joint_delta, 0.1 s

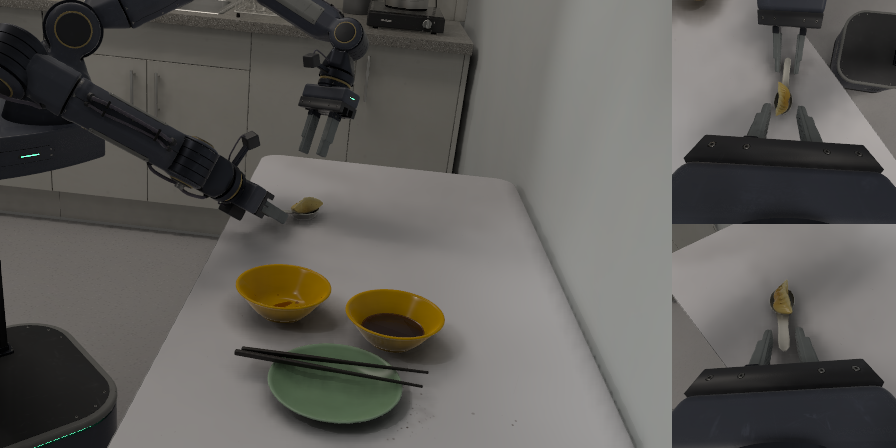R joints -30 100 20 37 24 31 93, 495 390 775, -3 82 -58, 100 5 1, 32. L joints 66 46 43 67 -20 72 -116, 474 494 882, 17 -45 -88, -99 -10 -14, 37. Torso joints 495. Camera 1522 -414 1308, -67 63 -38, 65 75 9

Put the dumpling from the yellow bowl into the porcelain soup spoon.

R505485501520501495499500 L501499500501500500499500
